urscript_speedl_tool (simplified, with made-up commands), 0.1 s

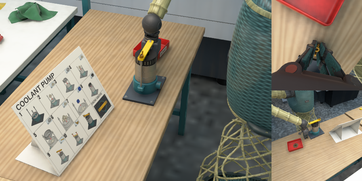R 75 1109 1627, 0 100 1, 95 0 -32, 12. Camera 1131, 0 61 79, 100 0 0

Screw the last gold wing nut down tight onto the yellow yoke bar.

speedl(in_tool([0.006, -0.002, -0.116, 0.00, 0.00, 0.00]), a=5)
rq_move(255)
